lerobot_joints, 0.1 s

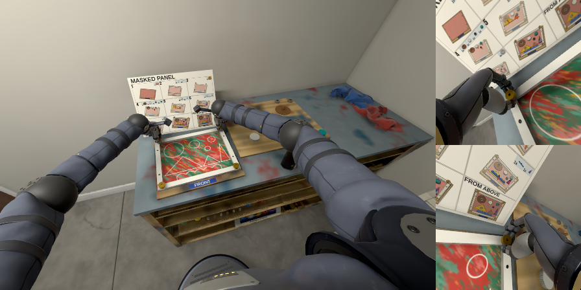R joints 68 22 -79 54 38 -62 67, 731 -214 918, -1 1 -100, 91 -41 -1, 18, tips 14 30 124, 24 62 125, 6 64 125, -10 40 61, -21 40 55. L joints 66 15 -74 52 42 -53 40, 731 106 919, 0 1 -100, -100 8 0, 18, tips 16 -30 124, 24 -63 125, 6 -63 125, -9 -40 60, -21 -40 55. Torso joints 790. Base. Head -17 49. Camera 125 -23 1499, 63 -19 -75, -29 -96 0
{"right_j1.pos": 67.6, "right_j2.pos": 21.7, "right_j3.pos": -78.7, "right_j4.pos": 53.8, "right_j5.pos": 37.7, "right_j6.pos": -61.9, "right_j7.pos": 67.5, "right_grip.pos": 19, "right_thumb_x.pos": 14.4, "right_thumb_y.pos": 29.7, "right_thumb_z.pos": 124.0, "right_index_x.pos": 24.3, "right_index_y.pos": 62.5, "right_index_z.pos": 125.3, "right_middle_x.pos": 6.4, "right_middle_y.pos": 63.5, "right_middle_z.pos": 124.7, "right_ring_x.pos": -9.7, "right_ring_y.pos": 40.3, "right_ring_z.pos": 60.6, "right_little_x.pos": -20.9, "right_little_y.pos": 39.5, "right_little_z.pos": 54.6, "left_j1.pos": 65.6, "left_j2.pos": 14.6, "left_j3.pos": -73.6, "left_j4.pos": 51.8, "left_j5.pos": 42.3, "left_j6.pos": -52.6, "left_j7.pos": 39.7, "left_grip.pos": 19, "left_thumb_x.pos": 16.2, "left_thumb_y.pos": -29.9, "left_thumb_z.pos": 124.0, "left_index_x.pos": 23.9, "left_index_y.pos": -62.6, "left_index_z.pos": 125.3, "left_middle_x.pos": 6.3, "left_middle_y.pos": -63.3, "left_middle_z.pos": 124.9, "left_ring_x.pos": -9.5, "left_ring_y.pos": -39.9, "left_ring_z.pos": 60.2, "left_little_x.pos": -20.8, "left_little_y.pos": -39.6, "left_little_z.pos": 54.6, "t1.pos": 790.1, "forward.pos": 0.0, "left.pos": 0.0, "turn_left.pos": 0.0, "pan.pos": -16.9, "tilt.pos": 49.0}

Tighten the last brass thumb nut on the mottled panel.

{"right_j1.pos": 68.4, "right_j2.pos": 14.2, "right_j3.pos": -77.5, "right_j4.pos": 44.5, "right_j5.pos": 33.3, "right_j6.pos": -72.5, "right_j7.pos": 82.9, "right_grip.pos": 3, "right_thumb_x.pos": 16.8, "right_thumb_y.pos": 42.2, "right_thumb_z.pos": 120.0, "right_index_x.pos": 22.8, "right_index_y.pos": 56.0, "right_index_z.pos": 123.3, "right_middle_x.pos": 6.1, "right_middle_y.pos": 56.9, "right_middle_z.pos": 122.1, "right_ring_x.pos": -9.7, "right_ring_y.pos": 40.8, "right_ring_z.pos": 58.0, "right_little_x.pos": -20.7, "right_little_y.pos": 39.5, "right_little_z.pos": 53.3, "left_j1.pos": 66.4, "left_j2.pos": 16.2, "left_j3.pos": -73.7, "left_j4.pos": 47.8, "left_j5.pos": 61.9, "left_j6.pos": -45.0, "left_j7.pos": 8.4, "left_grip.pos": 3, "left_thumb_x.pos": 15.2, "left_thumb_y.pos": -41.4, "left_thumb_z.pos": 121.0, "left_index_x.pos": 22.9, "left_index_y.pos": -55.6, "left_index_z.pos": 123.0, "left_middle_x.pos": 6.3, "left_middle_y.pos": -58.9, "left_middle_z.pos": 122.9, "left_ring_x.pos": -9.5, "left_ring_y.pos": -40.4, "left_ring_z.pos": 57.6, "left_little_x.pos": -20.6, "left_little_y.pos": -39.8, "left_little_z.pos": 53.1, "t1.pos": 790.8, "forward.pos": 0.0, "left.pos": 0.0, "turn_left.pos": 0.0, "pan.pos": -17.1, "tilt.pos": 49.0}
